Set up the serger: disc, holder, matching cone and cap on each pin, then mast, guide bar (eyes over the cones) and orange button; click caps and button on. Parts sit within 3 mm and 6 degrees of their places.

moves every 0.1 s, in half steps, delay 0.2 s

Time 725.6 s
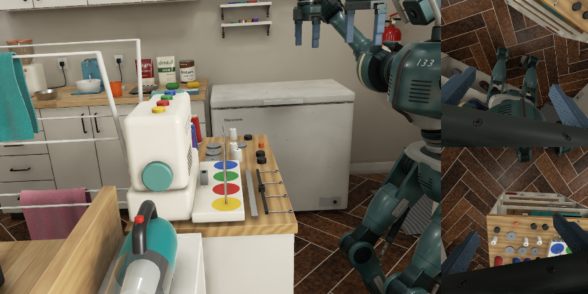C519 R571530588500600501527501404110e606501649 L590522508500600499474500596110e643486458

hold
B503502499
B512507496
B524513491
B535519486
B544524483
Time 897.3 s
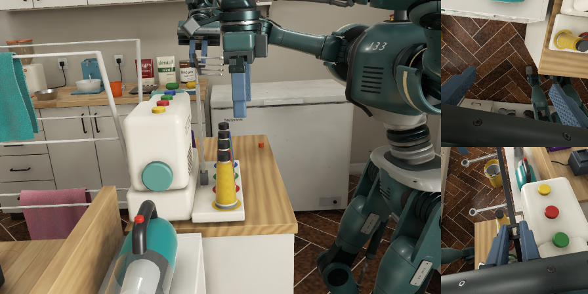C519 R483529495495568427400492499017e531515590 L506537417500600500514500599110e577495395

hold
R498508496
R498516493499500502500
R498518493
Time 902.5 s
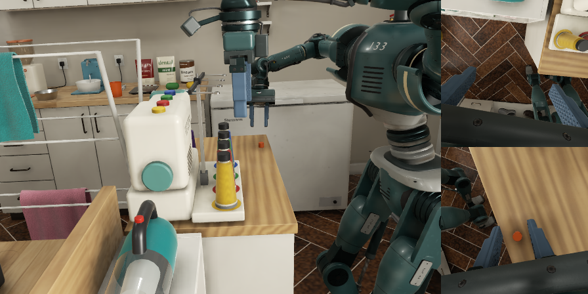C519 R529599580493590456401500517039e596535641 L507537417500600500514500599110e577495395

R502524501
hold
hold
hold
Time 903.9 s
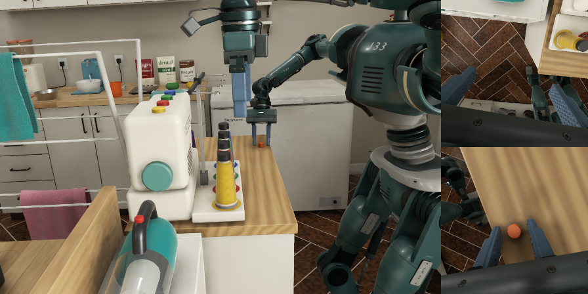C519 R530616583493590457402501517034e594535641 L507537417500600500514500599110e577495395

hold
hold
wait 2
R500484497
R498466493500502500500
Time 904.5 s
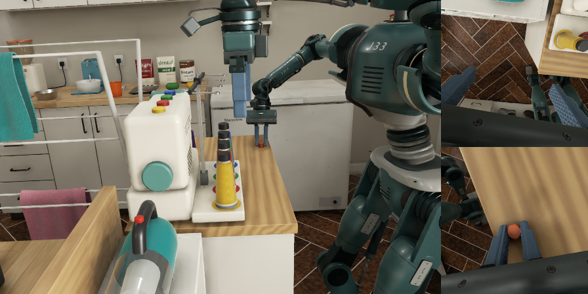C519 R530616583493590457402501517019e594535641 L507537417500600500514500599110e577495395

R490444474500508500500
R484430453500512500500
R479426437500516500500
R476426429500520500500
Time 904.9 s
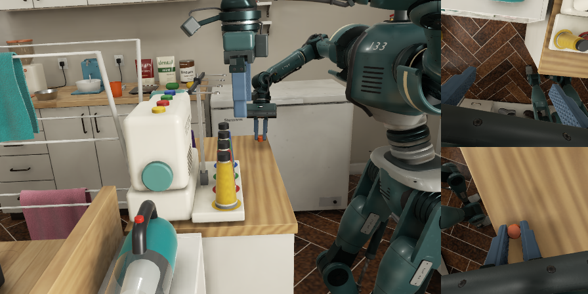C519 R529608579491590457402501521019e595535641 L507537417500600500514500599110e577495395

R474426425500522500500
R472426423499522502500
R473426422499522502500e429482483 Le500498500
R475426423498522499500
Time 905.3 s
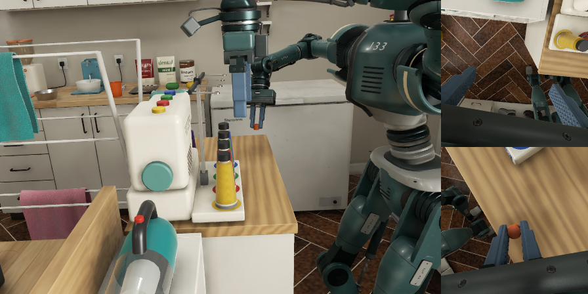C519 R524592564485590460406500535019e587535640 L507537417500600500514500599110e577495395

R474424425500522500500
R475426423498520499500
R474426425499520502500
R474426425499522502500
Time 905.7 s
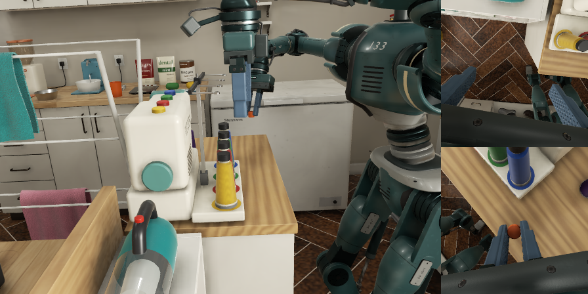C519 R519576548479590463413500549019e571530635 L507537417500600500514500599110e577495395

R474426425500522500500e426446439
R475426423498522499500e432440432
R475426423498522499500
R474426425499522502500
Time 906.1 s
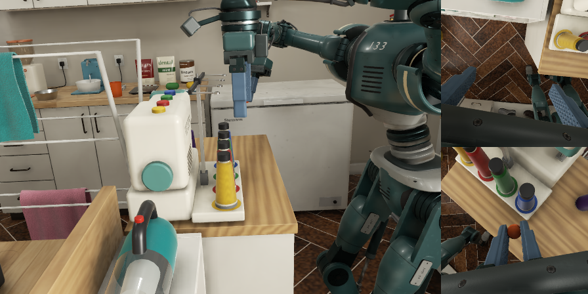C519 R514562534474590466420500561019e554521623 L507537417500600499514501599110e577495395

R475426426500520500500
R475426426500520500500
R475426426499520502500
R471428425499522502500
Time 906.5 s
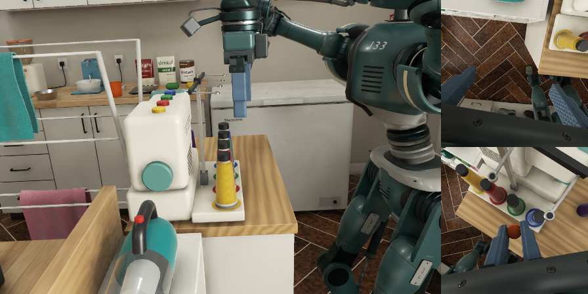C519 R508544516468590471432500574019e542508607 L507537417500600500514501599110e577495395

R457434429500520500500e486450409
R441446436500518500500
R423466453499514502500
R413484468499510502500
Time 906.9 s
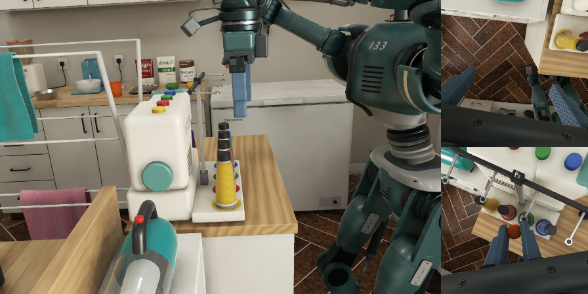C519 R501530500464590476444500583019e537497587 L507537417500600500514501599110e577495395

R423500484
R444508496
R465508502
R480504502
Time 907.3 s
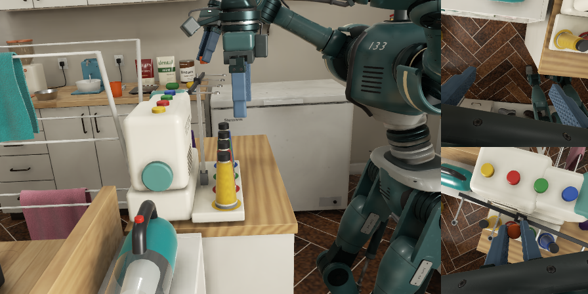C519 R485527493463590478450500586019e534496573 L506537417500600500514500599110e577495395

hold
hold
hold
hold
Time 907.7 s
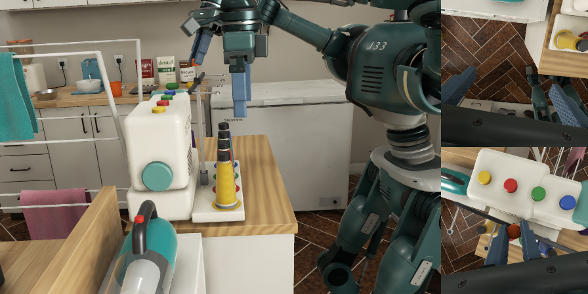C519 R481528494463590478450500586019e533498571 L507537417500600500514500599110e577495395

R500510500502502501500
R500520500
R500524500
R500522500
R500520500
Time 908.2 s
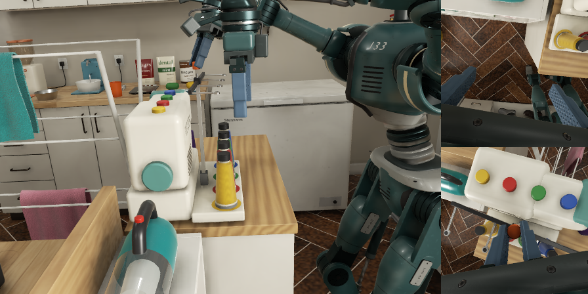C519 R481530494462590479450499587019e533498572 L507537417500600500514500599110e577495395

R500520500
R497524500
R497528500
R498534499
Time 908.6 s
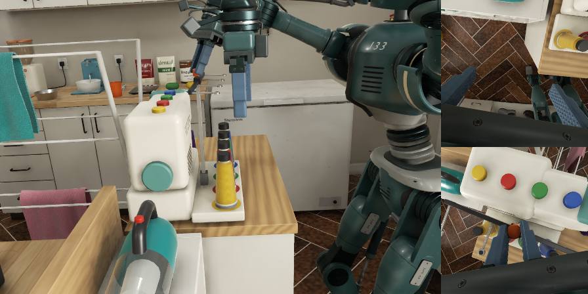C519 R481535494462590479450499587019e532500573 L507537417500600500514500599110e577495395

R497544497
hold
hold
hold
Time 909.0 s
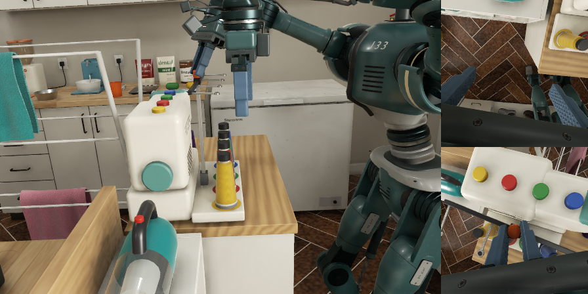C519 R481535493459588477450499587019e532501574 L507537417499600500514501599110e577495395

R496530502
R496516502
R497502500
R500490500
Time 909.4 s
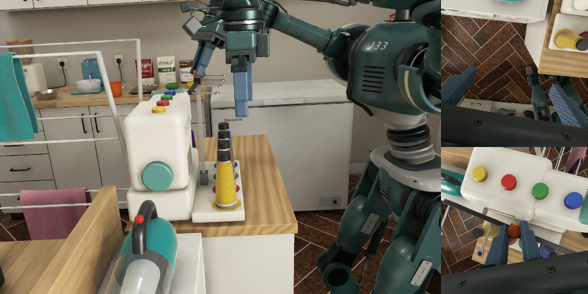C519 R481535494460589478450499587018e532501574 L507537417500600500514500599110e577495395

R502488501
hold
hold
hold
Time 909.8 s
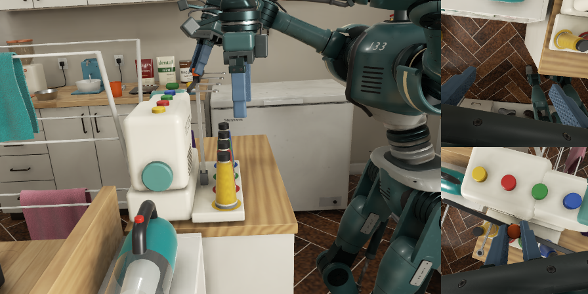C519 R481534493462590479450499587018e532500572 L507537417500600500514500599110e577495395

R500500500501500498500
R500500500501498498500
R503502500501496496500
R502502501501494496500
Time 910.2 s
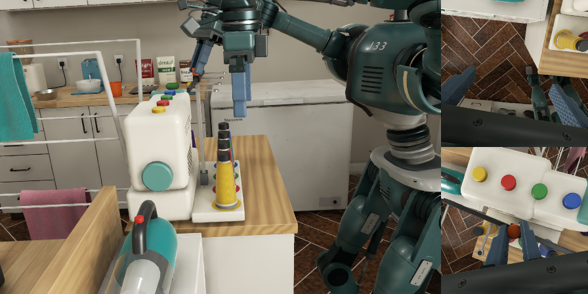C519 R481534494462590479450499587018e532500572 L507537417500600500514500599110e577495395

R502502501501492496500
R503502500501494496500
R501502498501496496500
R501502498500496497500
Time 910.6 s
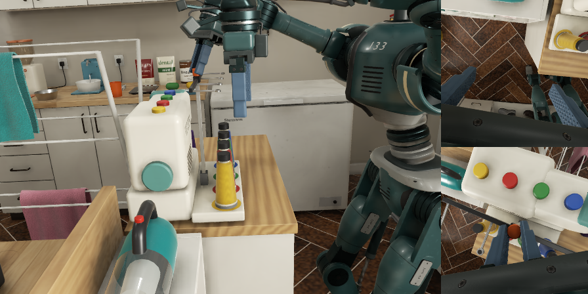C519 R481534494465591477446500584018e532501572 L507537417500600500514500599110e577495395

R500504500
R502506501498500499524
R502506501498500499500
hold
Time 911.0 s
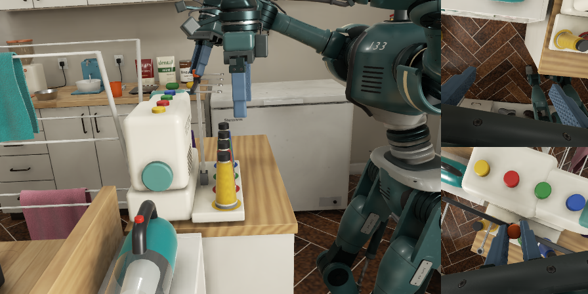C519 R481535494467591477444501583019e531501572 L507537417500600500514500599110e577495395

hold
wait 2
R500498500
R503488503
R511474506
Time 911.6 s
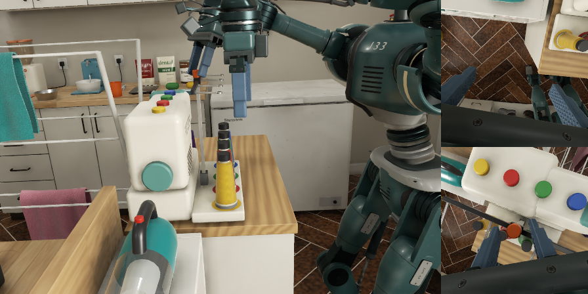C519 R481535494467591476444502583042e531502573 L507537417500600500514500599110e577495395

R521456515
R534444525
R550448540
R561460552
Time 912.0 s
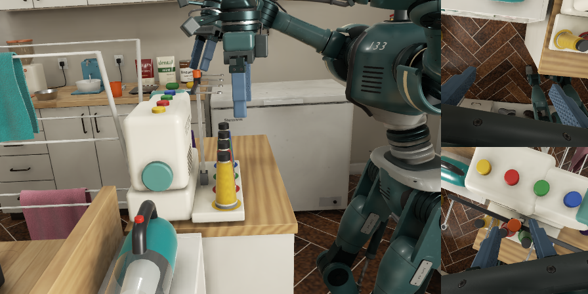C519 R483530495467591476444502583042e533500574 L507537417500600500514500599110e577495395

R565474556e529482565
R564480552
R550486540
R533492527
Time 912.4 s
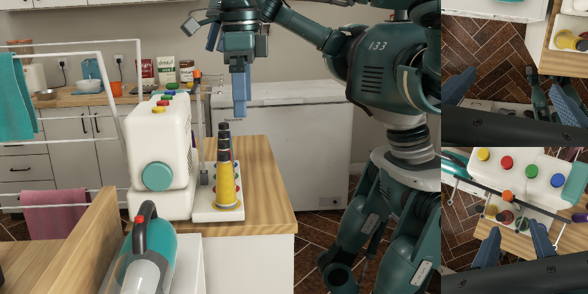C519 R495521505467591476445501583042e538495585 L507537417500600500514500599110e577495395

R514498511
hold
R500500500
hold
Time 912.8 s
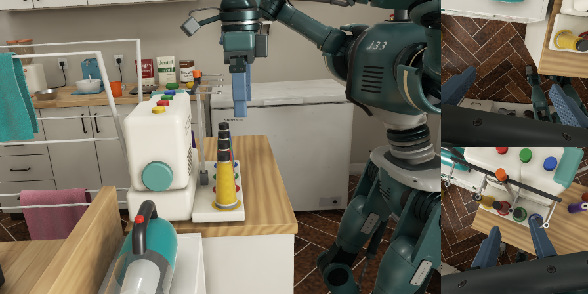C519 R503519512467591476444502583042e541494592 L507537417500600500514500599110e577495395

hold
hold
hold
hold
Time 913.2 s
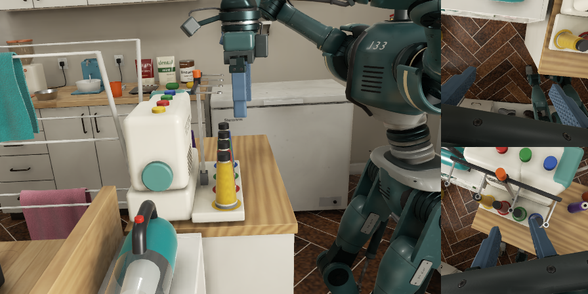C519 R503519512467591476444502583042e541494592 L507537417500600500514500599110e577495395

hold
hold
hold
hold
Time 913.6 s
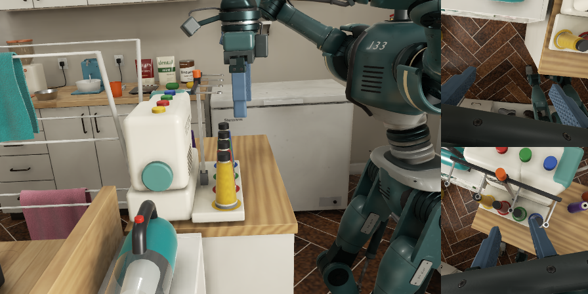C519 R503519512467591476444502583042e541494592 L507537417500600500514500599110e577495395

done
